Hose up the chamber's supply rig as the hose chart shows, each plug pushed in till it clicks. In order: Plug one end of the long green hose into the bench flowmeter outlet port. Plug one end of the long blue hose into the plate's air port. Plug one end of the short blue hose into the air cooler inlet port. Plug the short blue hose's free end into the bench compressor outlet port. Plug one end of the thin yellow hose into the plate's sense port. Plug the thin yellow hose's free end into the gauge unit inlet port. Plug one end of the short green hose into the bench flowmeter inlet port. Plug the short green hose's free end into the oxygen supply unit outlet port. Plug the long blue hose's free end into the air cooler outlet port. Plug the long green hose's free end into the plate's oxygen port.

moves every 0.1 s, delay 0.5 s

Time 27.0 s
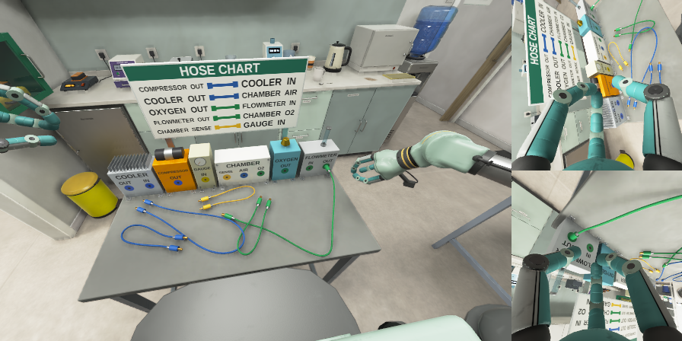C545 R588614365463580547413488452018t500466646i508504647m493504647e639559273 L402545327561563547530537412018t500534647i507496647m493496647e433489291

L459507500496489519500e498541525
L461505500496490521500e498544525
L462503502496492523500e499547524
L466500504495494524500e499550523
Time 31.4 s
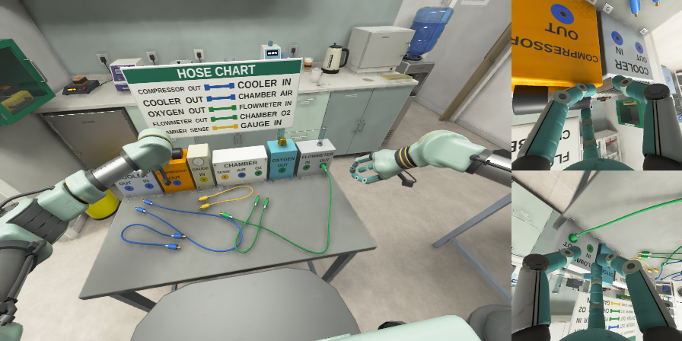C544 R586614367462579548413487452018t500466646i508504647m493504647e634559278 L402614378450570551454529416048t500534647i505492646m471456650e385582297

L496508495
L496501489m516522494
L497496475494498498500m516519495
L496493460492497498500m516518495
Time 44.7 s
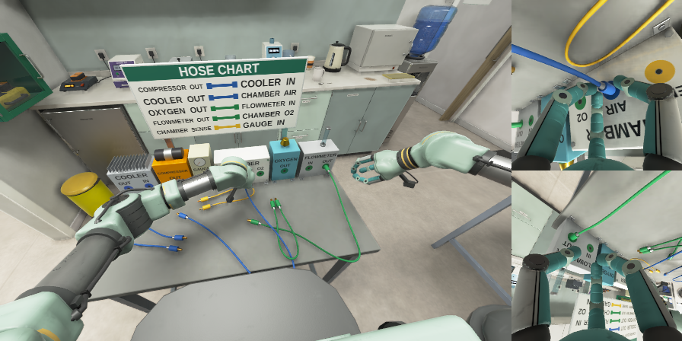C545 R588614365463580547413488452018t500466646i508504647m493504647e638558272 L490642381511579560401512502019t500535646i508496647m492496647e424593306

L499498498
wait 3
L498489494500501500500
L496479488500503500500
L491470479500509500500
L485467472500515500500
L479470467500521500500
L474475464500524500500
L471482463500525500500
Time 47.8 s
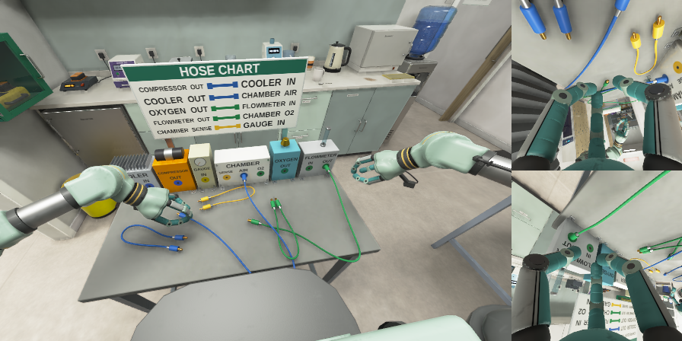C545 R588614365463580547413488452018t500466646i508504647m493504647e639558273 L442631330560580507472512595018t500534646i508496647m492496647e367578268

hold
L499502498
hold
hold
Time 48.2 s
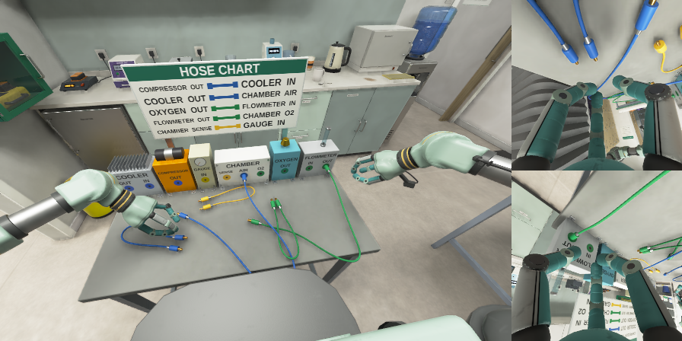C544 R588614365463580547413488452018t500466646i508504647m493504647e639558273 L432637322559580492497512599018t500534646i508496647m492496647e366579265

hold
hold
hold
hold
L500499500
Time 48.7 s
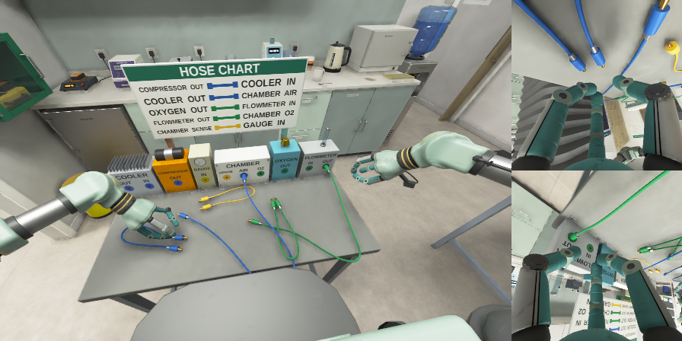C544 R588614365463580547413488452018t500466646i508504647m493504647e639558273 L431640321558580487504512599018t500534646i508496647m492496647e367581265

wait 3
L497507499500501500500
L494516500500503500500
L492528500500505500500
L493534500500505500500
L496532500
L498525499
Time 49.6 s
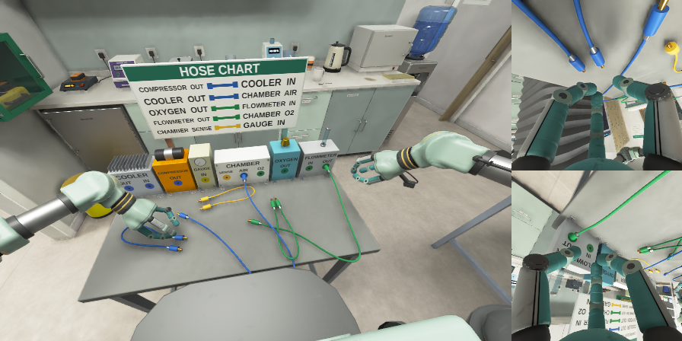C545 R588614365463580547413488452018t500466646i508504647m493504647e639558273 L431640322558580487504512599018t500534646i508496647m492496647e367581266

L499514499
hold
hold
hold
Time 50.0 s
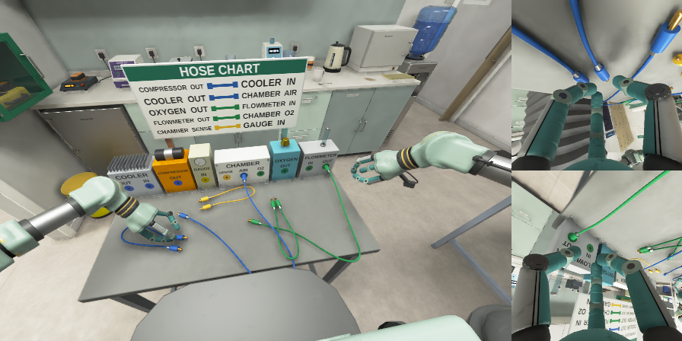C545 R588614365463580547413488452018t500466646i508504647m493504647e639558273 L429649322558580485509513599018t500534646i508496647m492496647e369584267

hold
Lt500495500i496502500m504502500
hold
Lt500495500
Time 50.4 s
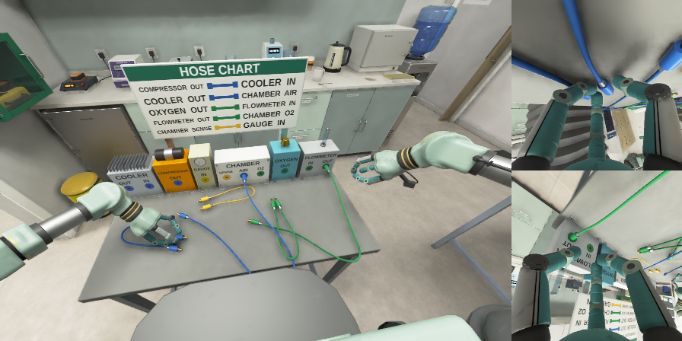C545 R588614365463580547413488452018t500466646i508504647m493504647e639558273 L428654322557580484510513599018t500534646i508496647m492496647e370588267

Lt500495500
Lt500495500
Lt500499500i496501498
Lt500489496i482510488m518509488
Lt500478489i469517474m530517474
Lt500470483i462521461m538520461
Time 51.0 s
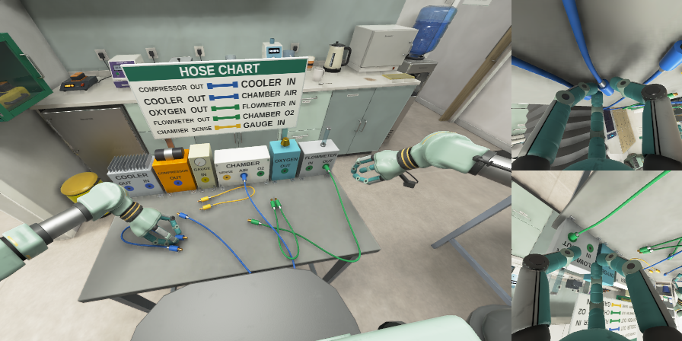C545 R588614365463580547413488452018t500466646i508504647m493504647e639558273 L428654322557580484509513599013t500530646i507497648m493497648e371588267

Lm537519462
Lt500472485m537520462
hold
Lm537520462
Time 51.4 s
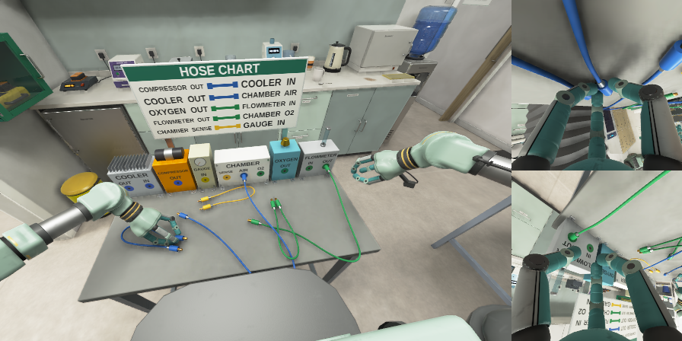C545 R588614365463580547413488452018t500466646i508504647m493504647e639558273 L428654322557580484509513599010t500527646i506497648m494498648e371588267

hold
hold
L499492499500498500500
L498483500500495500500
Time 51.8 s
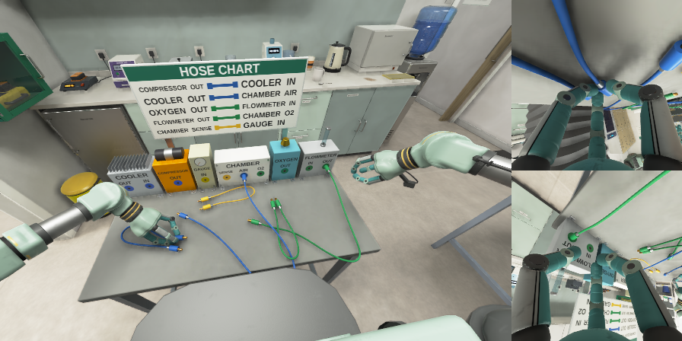C545 R588614365463580547413488452018t500466646i508504647m493504647e639558273 L428654322557580484509513599006t500523644i504498647m495499647e371588267

L495477502501489500500
L492475503501482500500
L489478505500477500500
L487481507500475500500
L485484509500474500500
L484487511500474501500
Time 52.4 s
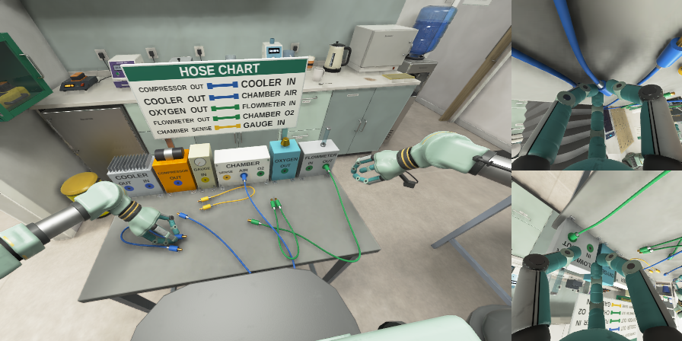C545 R588614365463580547413488452018t500466646i508504647m493504647e639558273 L428651322558580486507513599006t500523644i504497647m495499647e370587267

L483489511500474501500e490488485
L483491512500474500500
L482493512500474500500
L482494513500474500500
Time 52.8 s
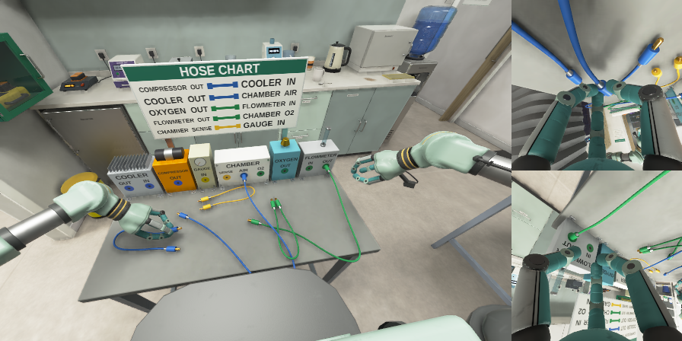C544 R588614365463580547413488452018t500466646i508504647m493504647e639558273 L425645325559581500483512598006t500523644i504497647m495499647e365583261

L482495513500474501500
L482496514500474501500
L483497514500474500500
L483498515500474500500
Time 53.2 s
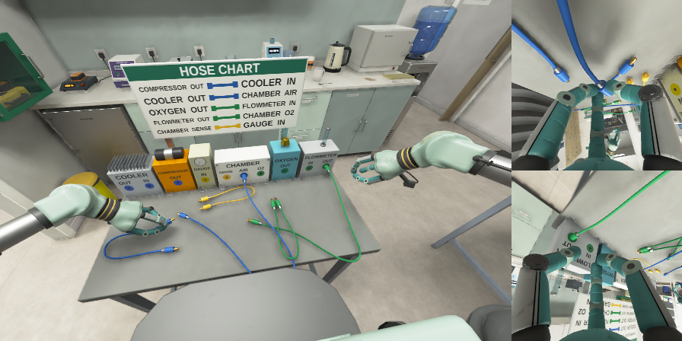C545 R588614365463580547413488452018t500466646i508504647m493504647e639558273 L420642329556581517456512589006t500523644i504497647m495499647e362579255

L483499515500474500500
L483500516500474500500
L483500516500474500500
L484501517500474500500
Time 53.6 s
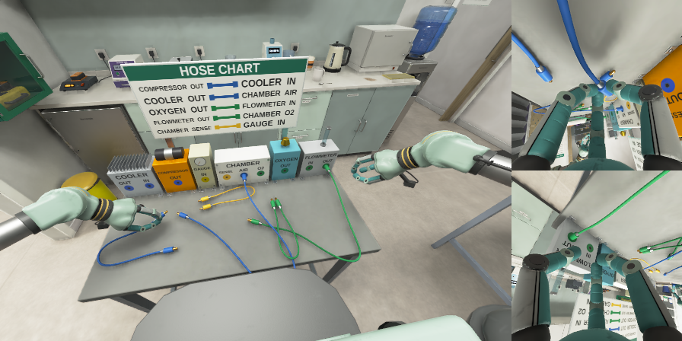C544 R588614365463580547413488452018t500466646i508504647m493504647e639558273 L414640334549582532432512573006t500523644i504497647m495499647e360577252

L485502518499474500500
L486502519499473500500
L486503520500473501500
L486503520500473501500
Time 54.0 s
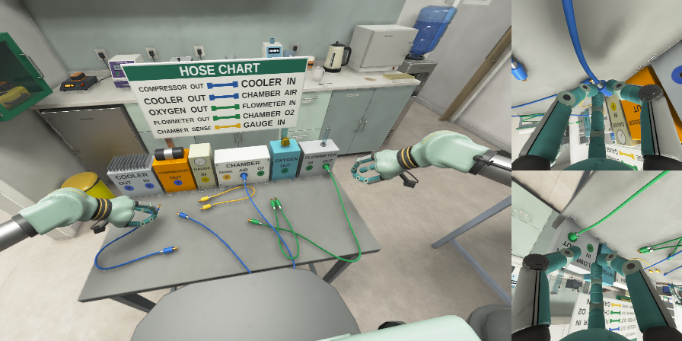C544 R588614365463580547413488452018t500466646i508504647m493504647e639558273 L408640340538582544415512550006t500523644i504497647m495499647e360576250

L488504521500474500500
L489504522500474500500
L492505522500478500500
L493505520500483500500
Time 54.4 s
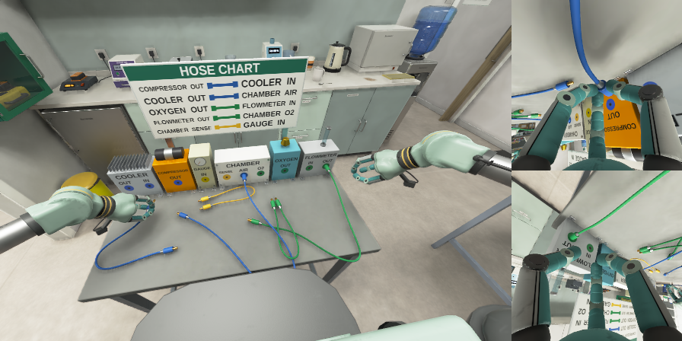C544 R588614365463580547413488452018t500466646i508504647m493504647e639558273 L403642346524582552404513524006t500523644i504497647m495499647e360577252

L496503514500490500500
hold
L499499502
hold
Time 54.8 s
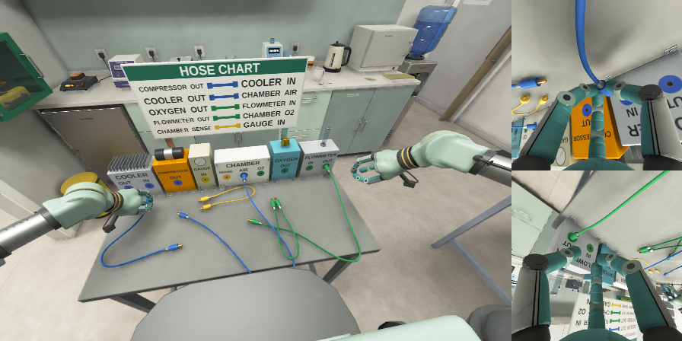C544 R588614365463580547413488452018t500466646i508504647m493504647e639558273 L398643353508582556401512496006t500523644i504497647m495499647e363580257

hold
hold
L499498500
L497494502497504500500
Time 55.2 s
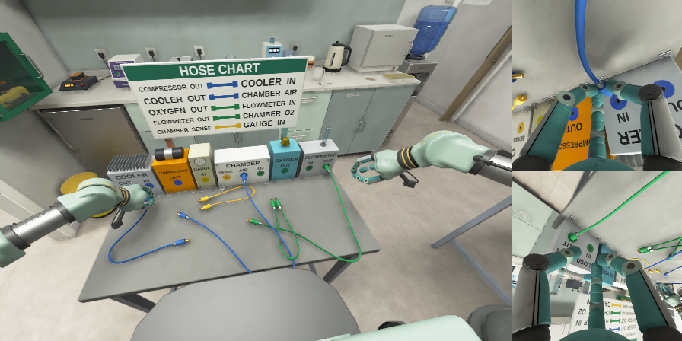C545 R588614365463580547413488452018t500466646i508504647m493504647e639558272 L397645358501582557402512484006t500523644i504497647m495499647e366583261

L494490505494507499500
L492488511492509499500
L492490515493509498500
L494493517495507498500
L496495515
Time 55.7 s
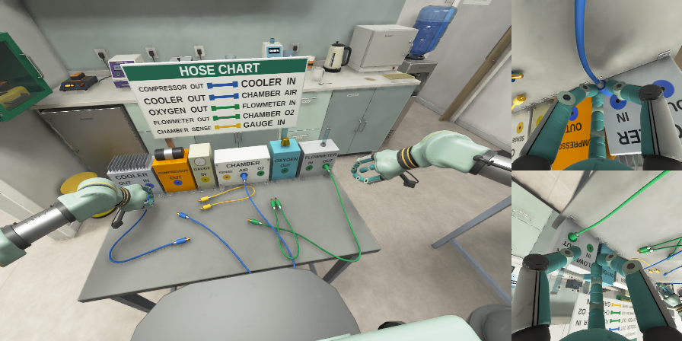C545 R588614365463580547413488452018t500466646i508504647m493504647e639558273 L397644358501582557402512484006t500523644i504497647m495499647e366583262

L497497513
L498498511
L498498511
L499498513t500474486
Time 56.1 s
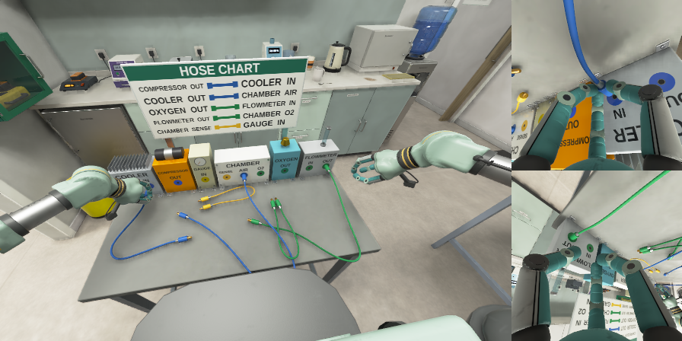C544 R588614365463580547413488452018t500466646i508504647m493504647e639558273 L395642362507586550401513492006t500523644i504497647m495499647e367580266

L499499514
L499499515
L499499512
Lt500476488i465521465m534519466
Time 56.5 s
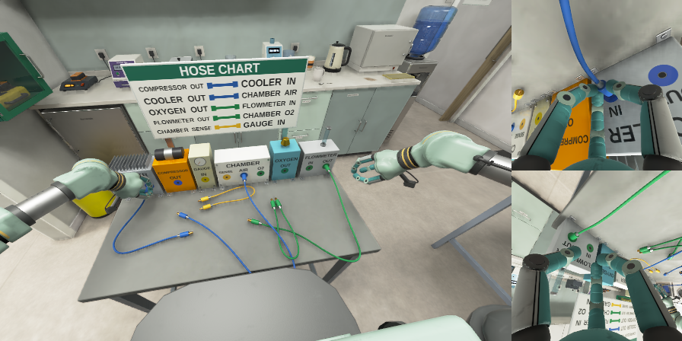C544 R588614365463580547413488452018t500466646i508504647m493504647e639558273 L394641366509587548401513495006t500523644i504497647m495499647e369580270

hold
Li464521465
hold
hold
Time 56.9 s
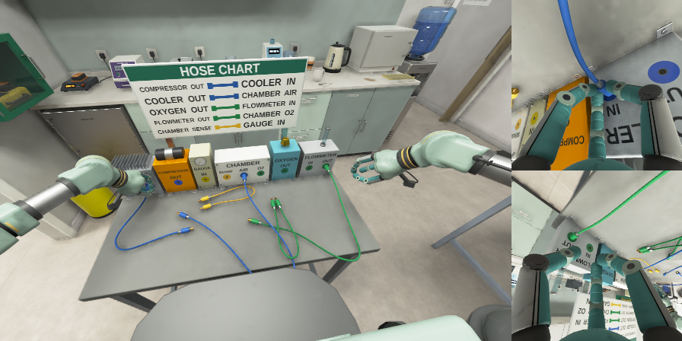C544 R588614365463580547413488452018t500466646i508504647m493504647e639558274 L393641369509588547401513494005t500523644i505497647m496499647e370580274

L501499502
L502499496
L502499495
Lt500478489i466520467m533518468
Lt500478490i467519469m533518470
hold
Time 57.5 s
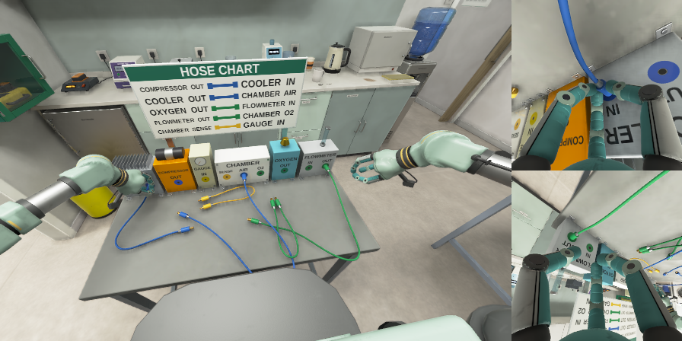C544 R588614366463580547413488452018t500466646i508504647m493504647e638558275 L393641370509588547401513494006t500522644i506497648m497498647e371580275

hold
Lt500478489m533517469
Lt500512500i500500499m500498499
Lt500517499i502499499m498497499
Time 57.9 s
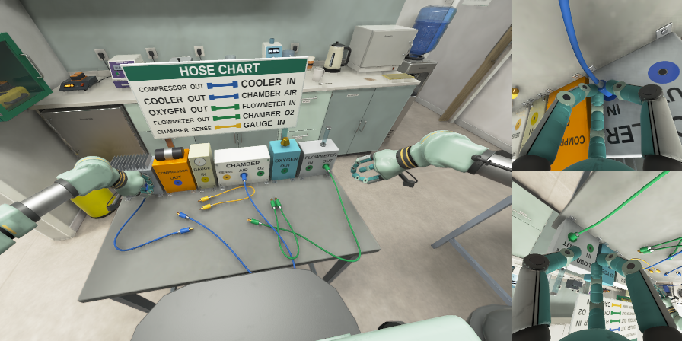C545 R588614365463580547413488452018t500466646i508504647m493504647e639558273 L394641367509587548401513494006t500523644i505497647m495499647e370580271

Lt500516498
Lt500509500
Lt500498502
Lt500494503
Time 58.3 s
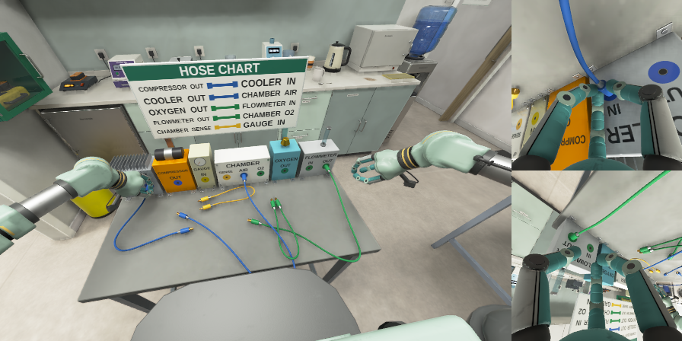C545 R588614365463580547413488452018t500466646i508504647m493504647e639558273 L394641367509587548401513494006t500523644i504497647m495499647e370580271

hold
hold
hold
hold
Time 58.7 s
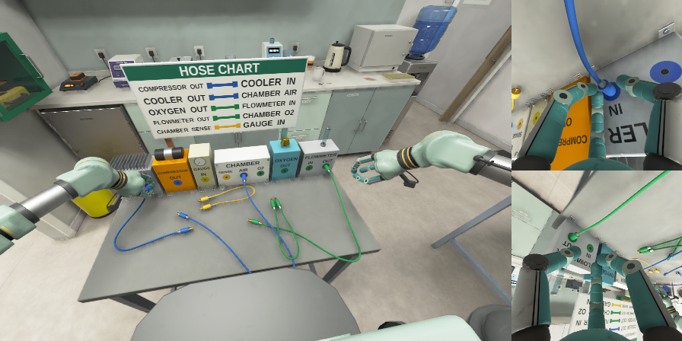C545 R588614365463580547413488452018t500466646i508504647m493504647e639558273 L394641367509587548401513495021t500540643i507496647m493497647e370580271

L501489494500501500500
L503479488500503500500e493487495
L507470481501509500500
L511467475502516501500
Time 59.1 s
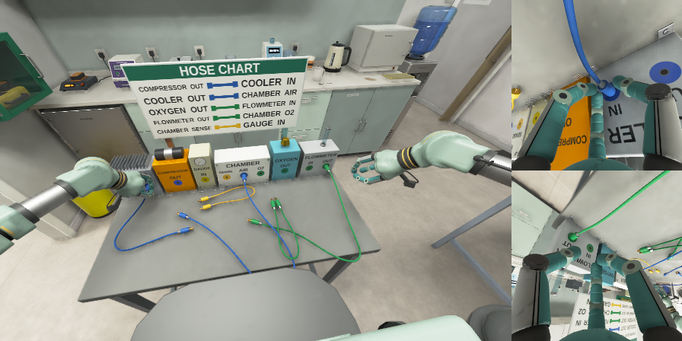C545 R588614365463580547413488452018t500466646i508504647m493504647e639558272 L394641367509587548401513495017t500534646i507496647m492496647e370580271

L516471471502522500500
L519475470502525500500
L522481469502525499500
L525486469502525499500
L527491470502525499500
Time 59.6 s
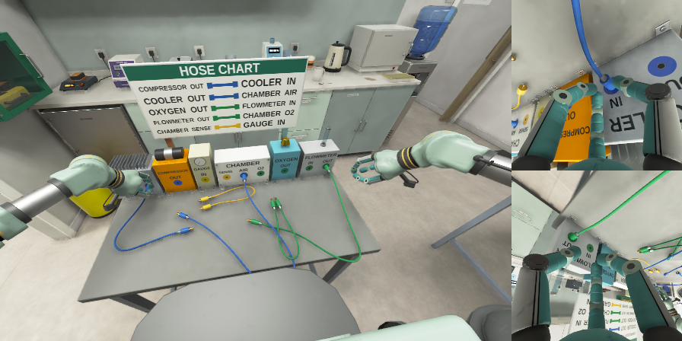C545 R588614365463580547413488452018t500466646i508504647m493504647e639558272 L395637365510587548401513497017t500534646i507496647m492496647e368577269

L528494470502526499500
L529497471503526499500
L530499472502526498500
L531502473502526498500
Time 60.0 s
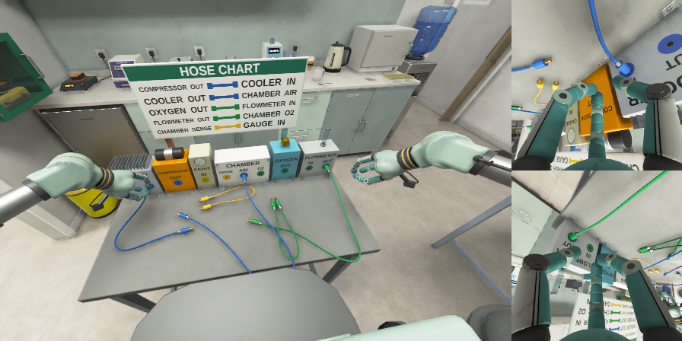C544 R588614365463580547413488452018t500466646i508504647m493504647e639558273 L401629356522586546403513522017t500534646i507496647m492496647e363573262

L531504474502525498500
L531507475502525498500
L531509476502525498500
L530512478502526498500
